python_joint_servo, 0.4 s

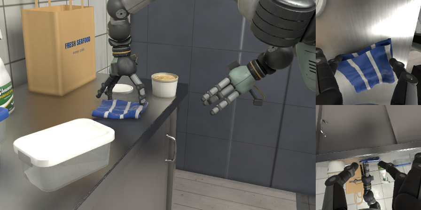R joints 58 0 -81 119 -62 -61 30, 330 261 72, 38 68 -63, -83 54 9, 50, tips 0 -34 145, 23 103 129, 0 33 147, -23 103 129. L joints 114 3 130 86 56 32 -137, 512 478 25, -10 -8 -99, -75 -65 13, 116, tips 0 62 145, 23 -103 129, 0 -72 145, -23 -103 129. Torso joints 734. Camera -587 735 423, 89 -30 -35, -31 -95 3
right.servo_j([1.011, -0.003, -1.418, 2.084, -1.086, -1.067, 0.516])
right.gripper.move(0.050)
right.move_thumb(0.000, -0.034, 0.145)
right.move_index(0.023, 0.103, 0.129)
right.move_middle(0.000, 0.033, 0.147)
right.move_ring(-0.023, 0.103, 0.129)
left.servo_j([1.993, 0.060, 2.262, 1.496, 0.970, 0.566, -2.386])
left.gripper.move(0.116)
left.move_thumb(0.000, 0.062, 0.145)
left.move_index(0.023, -0.103, 0.129)
left.move_middle(0.000, -0.072, 0.145)
left.move_ring(-0.023, -0.103, 0.129)
torso.move(0.734)

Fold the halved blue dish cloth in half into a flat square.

right.servo_j([1.010, -0.002, -1.418, 2.086, -1.087, -1.067, 0.517])
right.move_thumb(0.000, -0.035, 0.145)
right.move_index(0.023, 0.102, 0.129)
right.move_middle(0.000, 0.033, 0.146)
right.move_ring(-0.023, 0.102, 0.129)
left.servo_j([2.052, 0.034, 2.230, 1.518, 0.985, 0.590, -2.350])
left.gripper.move(0.106)
left.move_index(0.023, -0.102, 0.129)
left.move_middle(0.000, -0.061, 0.147)
